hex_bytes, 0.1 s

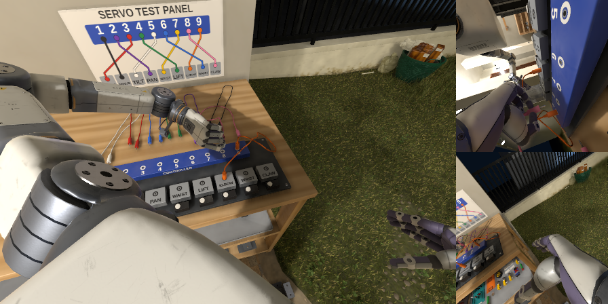R 351 420 120, -76 53 37, 51 15 85, 96, tips 15 -12 123, 21 106 124, 4 106 125, -13 107 122, -28 104 102. L -8 437 419, 88 42 20, -24 4 97, 1, tips 19 -35 106, 19 -57 108, 7 -45 63, -10 -43 56, -22 -42 51. Base. Head 40 50. Camera 526, 0 77 64, 100 0 0

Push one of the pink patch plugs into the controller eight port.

800800800800800800000800800800800800800800800800800800800800800800843802820800800800FFF800800800800800800800800800800800800800800800800800800800800
